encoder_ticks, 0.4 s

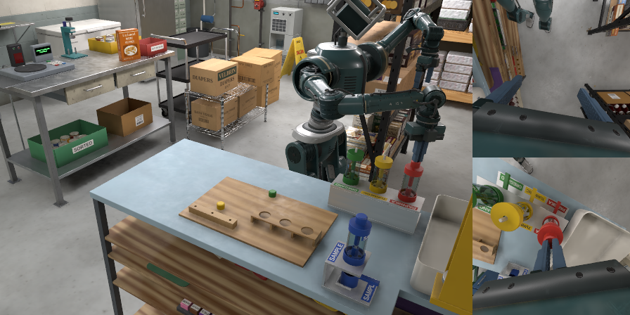R joints 91 43 -78 77 87 -102 70, 545 -285 260, 1 -1 -100, 60 80 -1, 7. L joints -15 124 40 129 -51 85 -126, 303 247 351, 0 0 -100, -1 100 0, 110. Torso joints 484. Base. Camera 963 -1516 861, -64 61 -47, 69 73 1
3081,2542,1155,2925,3039,888,2849,7,1880,3461,2504,3513,1464,3011,615,110,484,0,0,2048

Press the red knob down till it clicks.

3108,2575,1148,2957,3062,872,2852,40,1879,3460,2503,3516,1462,3008,617,110,486,0,0,2048
